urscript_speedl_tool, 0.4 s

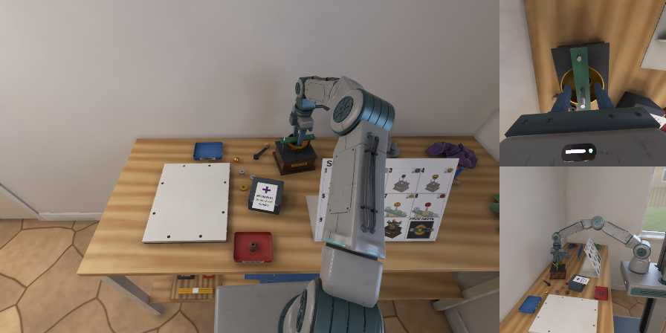R 198 652 733, 0 100 0, 20 0 -98, 44. Base. Head -3 49. Camera 800, 0 75 66, 100 0 0

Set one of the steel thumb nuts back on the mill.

speedl(in_tool([-0.001, 0.002, -0.106, 0.00, 0.00, 0.00]), a=5)
rq_move(154)
set_base([0.000, 0.000, 0.000])
set_head([0.00, 0.00])
